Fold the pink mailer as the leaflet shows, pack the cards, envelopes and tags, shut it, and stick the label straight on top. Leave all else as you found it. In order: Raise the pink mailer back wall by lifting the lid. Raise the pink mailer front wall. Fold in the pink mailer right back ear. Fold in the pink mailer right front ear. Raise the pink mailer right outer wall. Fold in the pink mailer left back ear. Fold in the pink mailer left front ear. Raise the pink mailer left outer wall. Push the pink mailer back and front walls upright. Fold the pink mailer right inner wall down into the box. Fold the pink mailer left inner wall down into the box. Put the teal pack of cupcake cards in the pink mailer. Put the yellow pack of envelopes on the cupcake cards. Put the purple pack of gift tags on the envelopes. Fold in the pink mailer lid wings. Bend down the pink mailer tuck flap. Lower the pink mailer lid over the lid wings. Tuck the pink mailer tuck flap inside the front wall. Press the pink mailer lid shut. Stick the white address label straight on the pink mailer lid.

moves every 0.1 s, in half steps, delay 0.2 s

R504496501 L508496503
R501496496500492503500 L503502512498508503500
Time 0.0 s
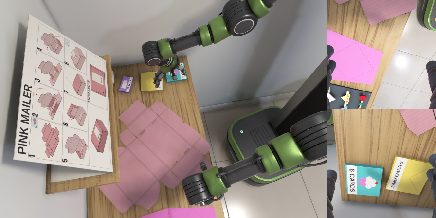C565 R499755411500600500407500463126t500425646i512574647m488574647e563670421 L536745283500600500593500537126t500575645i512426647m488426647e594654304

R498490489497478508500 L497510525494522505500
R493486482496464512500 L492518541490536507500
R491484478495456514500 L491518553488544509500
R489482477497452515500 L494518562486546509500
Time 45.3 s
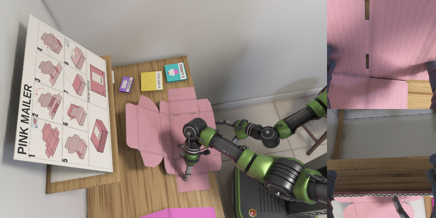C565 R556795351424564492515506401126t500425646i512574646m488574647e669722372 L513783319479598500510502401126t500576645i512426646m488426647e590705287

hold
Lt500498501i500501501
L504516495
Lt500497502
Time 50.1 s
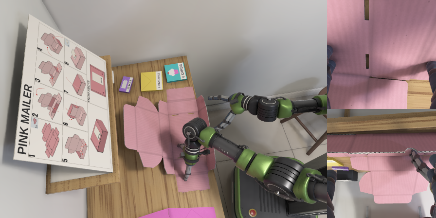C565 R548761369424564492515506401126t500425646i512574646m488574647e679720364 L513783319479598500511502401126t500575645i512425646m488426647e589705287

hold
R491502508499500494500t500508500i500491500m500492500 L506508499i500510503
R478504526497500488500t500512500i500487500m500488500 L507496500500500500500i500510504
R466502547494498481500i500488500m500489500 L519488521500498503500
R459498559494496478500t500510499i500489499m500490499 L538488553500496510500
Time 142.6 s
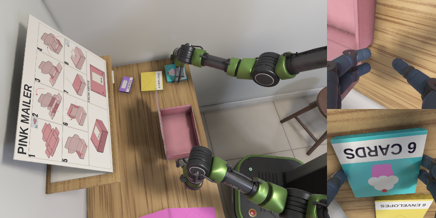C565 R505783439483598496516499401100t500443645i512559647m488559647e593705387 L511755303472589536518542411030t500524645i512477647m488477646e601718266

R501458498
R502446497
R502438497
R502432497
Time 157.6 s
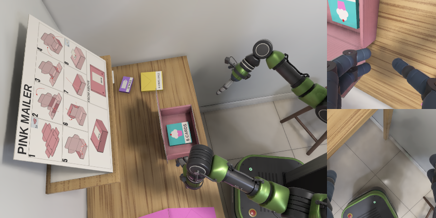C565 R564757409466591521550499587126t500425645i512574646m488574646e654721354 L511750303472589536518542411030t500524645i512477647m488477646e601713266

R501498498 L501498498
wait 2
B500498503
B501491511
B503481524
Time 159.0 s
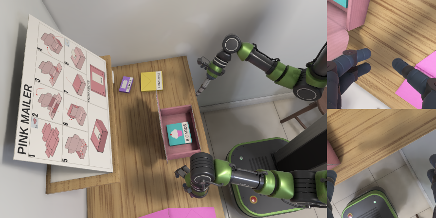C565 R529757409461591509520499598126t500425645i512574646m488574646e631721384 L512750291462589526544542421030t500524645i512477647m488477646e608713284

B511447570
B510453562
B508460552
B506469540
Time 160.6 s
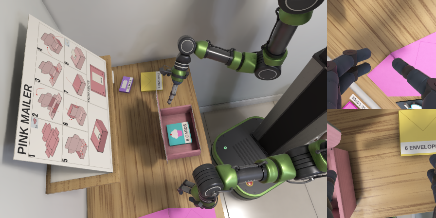C565 R494759405462592497489499599126t500425645i512574646m488574646e596721405 L515750280456589514565542437030t500524645i512477647m488477646e610713301

R414528593501500476500
R409528589502504474500
R411528581503508475500
R434520558504508481500
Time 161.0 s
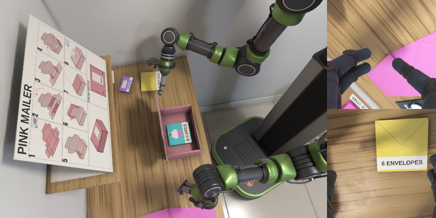C565 R481765419473596496489501599126t500425645i512574646m488574646e576719411 L515750280457589514565542437030t500524645i512477647m488477646e611713301

hold
hold
hold
hold
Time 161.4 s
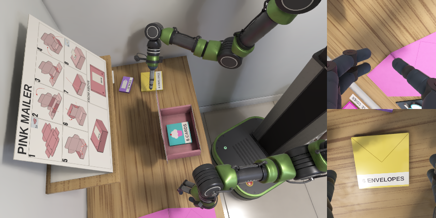C565 R473768427481598498492500600126t500425645i512574646m488574646e564716416 L515750280457589514565542437030t500524645i512477647m488477646e611713301

hold
hold
hold
R501498498
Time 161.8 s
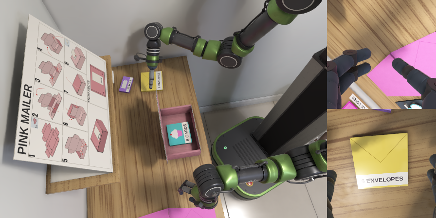C565 R473767427481598499492500600126t500425645i512574646m488574646e564715416 L515750280457589514565542437030t500524645i512477647m488477646e611713301

R502498497
hold
hold
hold
hold
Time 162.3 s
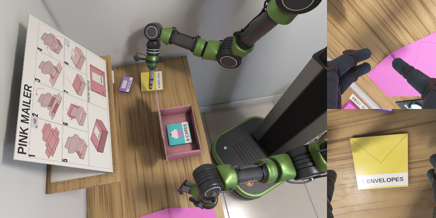C565 R473768426481598499492500600126t500425645i512574646m488574646e564716416 L515750280457589514565542437030t500524645i512477647m488477646e611713301

R503520500
R504540501500502500500
R506556499
R506558499
R506552499
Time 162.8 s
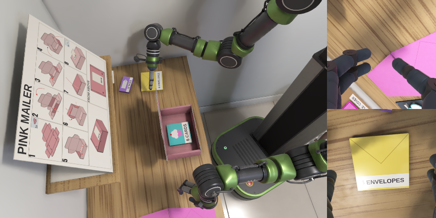C565 R473771427481598499493500600126t500425645i512574646m488574646e564716416 L515750280457589514565542437030t500524645i512477647m488477646e611713301

R504544501
R503536500
R503530500
R503522500
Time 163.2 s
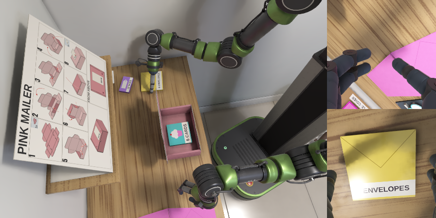C565 R473779427481598499493500600126t500425645i512574646m488574646e564715416 L515750280457589514565542437030t500524645i512477647m488477646e611713301

hold
hold
Rt500505500i500495500m500496500
Ri500494500m500495500
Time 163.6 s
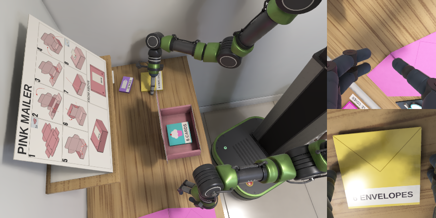C565 R473783427481598499493500600126t500425645i512574646m488574646e563715416 L515750280457589514565542437030t500524645i512477647m488477646e611713301

Rt500505500m500495500
Rt500505500i500495500m500494500
Rt500505500i500495500m500494500
Rt500505500i500495500m500494501
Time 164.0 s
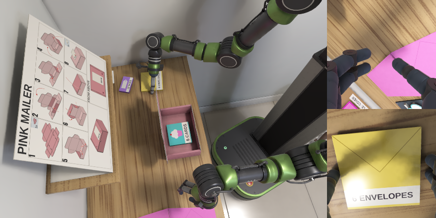C565 R473783427481598499493500600121t500431646i512568646m488570646e563715416 L515750280457589514565542437030t500524645i512477647m488477646e611713301

Rt500505500i500495500m500493501
Rt500503500i500495500m500493501
Rt500499500i500500501
Rm500493500
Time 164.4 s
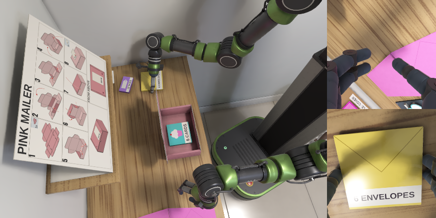C565 R473783427481598499493499600113t500435645i512564646m488566646e563715416 L515750280457589514565542437030t500524645i512477647m488477646e611713301

Rm500493500
Rm500493501
Rt500504501i500499500m500497501
Rt500508502i500496501m500495502
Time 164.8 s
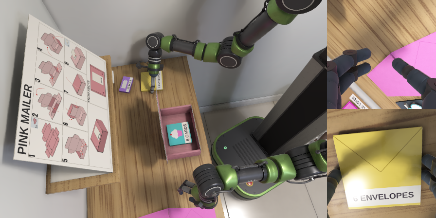C565 R473783427481598499493499600112t500435646i512564647m488563646e563715416 L515750280457589514565542437030t500524645i512477647m488477646e611713301

Rt500512502i500493501m500492502
Rt500510502m500490502
Ri500493501
Rm500489502
hold
R503494500
R503486500
R503472500
R500458500
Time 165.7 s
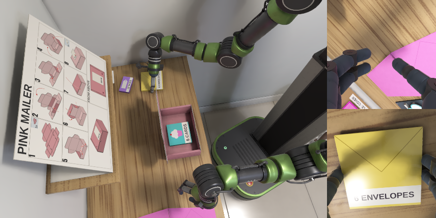C565 R474783427481598499493500600109t500436646i512562647m488562646e564715416 L515750280457589514565542437030t500524645i512477647m488477646e611713301

R503446500
R503436500
R503432500
R503432500
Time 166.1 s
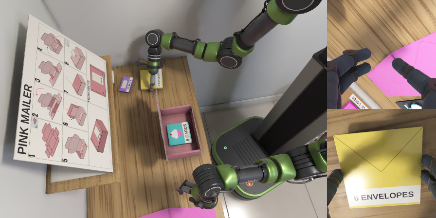C565 R473776427481598499493500600109t500436646i512562647m488562646e564716416 L515750280457589514565542437030t500524645i512477647m488477646e611713301

R501450498
hold
R501486498
hold
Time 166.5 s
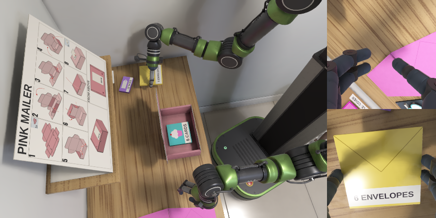C565 R473768427481598499493500600109t500436646i512562647m488562646e564716416 L515750280457589514565542437030t500524645i512477647m488477646e611713301

hold
hold
R539492481500496503500
R573486462502492504500
R603482444505490504500
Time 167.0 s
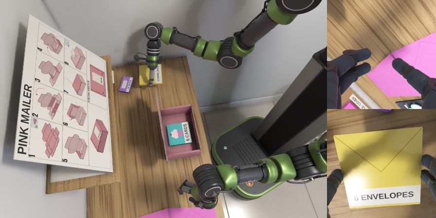C565 R473767426481598499493500600109t500436646i512562647m488562646e565716416 L515750280457589514565542437030t500524645i512477647m488477646e611713301

R615480436509492502500
R618480428516500499500
R614480423520508500500
R604476413522512501500
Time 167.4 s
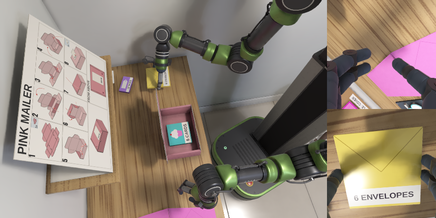C565 R487765418480598501489497599109t500436646i512562647m488562646e581720409 L515750280457589514565542437030t500524645i512477647m488477646e611713301

R595470406520512503500
R583466397
R575466391508504503500
R561470384499498502500
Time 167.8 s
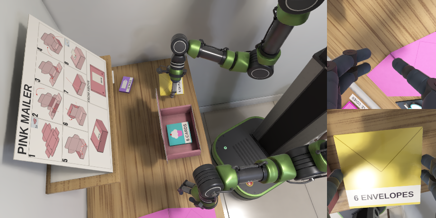C565 R503761405480597513494485599109t500436646i512562647m488562646e599721405 L515750280457589514565542437030t500524645i512477647m488477646e611713301

R548476378494494501500
R528486374488492499500
R514496371484490498500
R498504369482488497500
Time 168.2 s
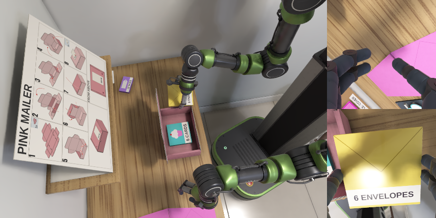C565 R512757387479597514494484599109t500436646i512562647m488562646e606720407 L516750280457589514565542437030t500524645i512477647m488477646e611713301

R488512369481488496500
R480516369481490496500
R480516376481492496500
R485512407485494497500
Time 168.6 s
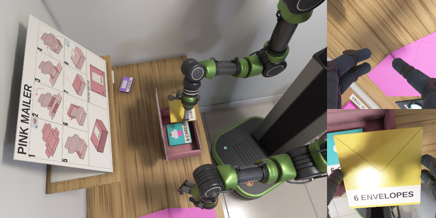C565 R511758367480598505488493599109t500436646i512562647m488562646e600721407 L515750280457589514565542437030t500524645i512477647m488477646e610713301

hold
hold
hold
hold
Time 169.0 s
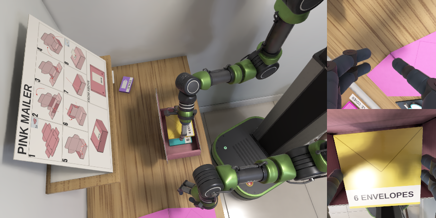C565 R508760353482598498485500599109t500436646i512562647m488562646e594721406 L515750280457589514565542437030t500524645i512477647m488477646e611713301

hold
R502518501t500512502i500490502m500489502
R502540501t500523502i500481502m500480502
R502558501t500535500i500472502m500471501
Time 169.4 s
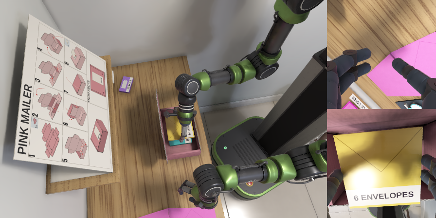C565 R508760353482598497485500599109t500436646i512562647m488562646e594721406 L516750280457589514565542437030t500524645i512477647m488477646e611713301

R503564500t500535500m500471501
R503564500t500535500i500471501m500470501
R503560500m500469501
R502548501
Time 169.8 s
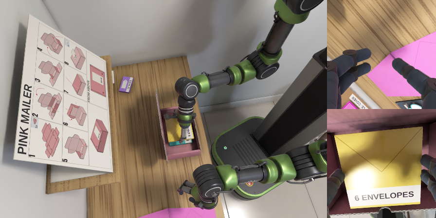C565 R508768353482598497485500599105t500439646i512561648m488561646e595721406 L515750280457589514565542437030t500524645i512477647m488477646e611713301

R502536501
R502528501
R503522500
R503516500
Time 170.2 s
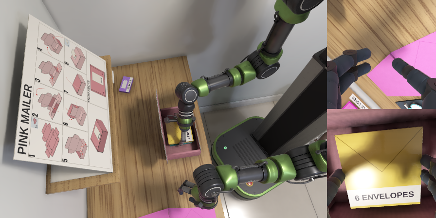C565 R508776353482598497485500599105t500439646i512561647m488561646e596721406 L515750280457589514565542437030t500524645i512477647m488477646e611713301

Rt500525501i500478502m500477502
Rt500508501i500493501m500492501
Rt500499500i500501500m500501500
Rt500498500i500502500m500502500
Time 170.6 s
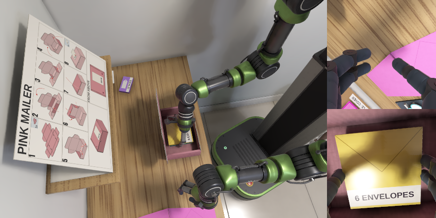C565 R508778353482598497485500599106t500438646i512561647m488561646e596721406 L515750280456589514565542437030t500524645i512477647m488477646e611713301

Rt500498500i500503500m500503500
Rt500497501i500503501m500503501
Rt500491500i500508500m500509500
R502498501t500491500m500507501
Rt500494500i500504499m500504500
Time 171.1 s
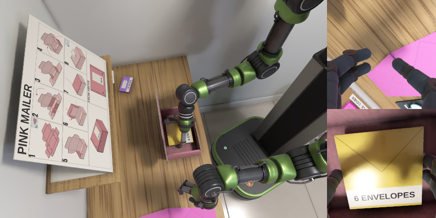C565 R508779353482598497485500599116t500434646i512566647m488566646e596721406 L515750280457589514565542437030t500524645i512477647m488477646e611713301

hold
hold
Rt500501500
hold
R502490501
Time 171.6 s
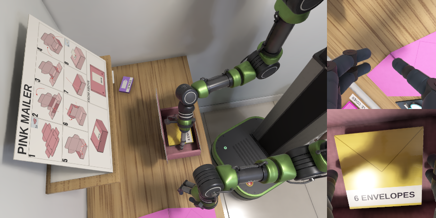C565 R508779353482598497485500599126t500427646i512572647m488572647e596721406 L515750280456589514565542437030t500524645i512477647m488477646e611713301

R502476501
R502450501
R503426500
R503406500
R503402500
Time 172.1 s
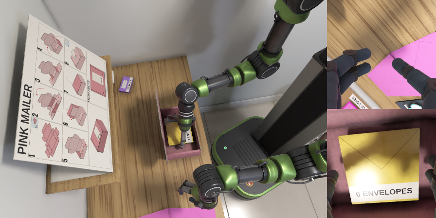C565 R508773353482598497485501599126t500427646i512572647m488572647e596721406 L515750280457589514565542437030t500524645i512477647m488477646e611713301

R502424501
R502454501
hold
hold
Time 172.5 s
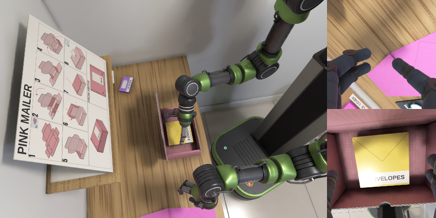C565 R508761353481598497485500599126t500427646i512572647m488572647e594721406 L515750280456589514565542437030t500524645i512477647m488477646e611713301

hold
hold
R507478540500508503500t500504500i500496500m500496500
R512460581500516507500i500495500m500495500
R519442616497522510500t500504500i500495500m500495500
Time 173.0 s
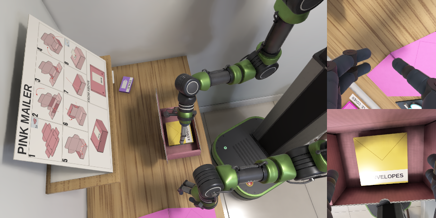C565 R508760353482598497485500599126t500427646i512572647m488572647e595721406 L515750280457589514565542437030t500524645i512477647m488477646e611713301

R524434629498526513500t500503500i500499500m500499500
R521428633497528515500t500506501i500495501m500495501
R516426633498532516500t500502500i500499500m500499500
R502426631497534518500t500505501i500495501m500495501
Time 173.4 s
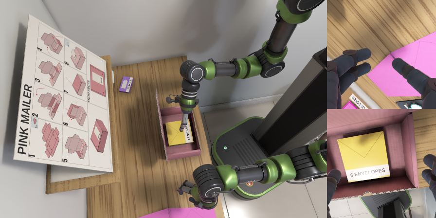C565 R511752369476597498496501600117t500432646i512567647m488567647e606720408 L515750280456589514565542437030t500524645i512477647m488477646e611713301

R488430630499536519500t500498499i500501499m500501499
R468436631499536522500t500504501i500497501m500496501
R449446629499536522500t500498499i500502499m500502499
R432458626500538520500
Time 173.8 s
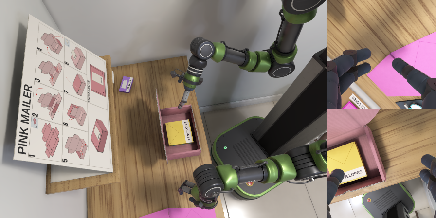C565 R511741389467594501513504599111t500435646i512564647m488564647e612719404 L515750280457589514565542437030t500524645i512477647m488477646e610713301

R416470620500538517500
R399488602498538509500
R385508582499536502500
R378534547499530494500
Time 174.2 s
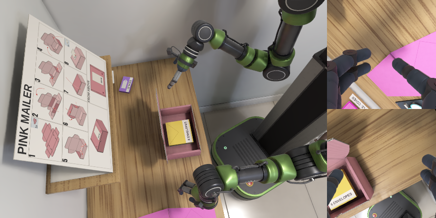C565 R500734409459591507532507595114t500434646i512565647m488565646e603721403 L515750280456589514565542437030t500524645i512477647m488477646e610713301

R375558514501520488500
R377576491503508482500
R380586481504496481500
R381590482504488478500
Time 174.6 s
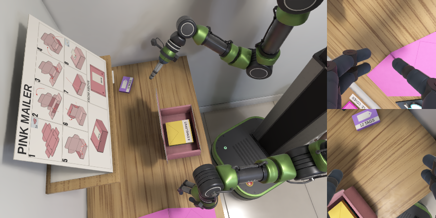C565 R481740417463592512546506589114t500434646i512565646m488565646e586721407 L515750280457589514565542437030t500524645i512477647m488477646e611713301

R383592490503480480500
R380588504501474481500
R378584517500470483500
R382572532496468485500
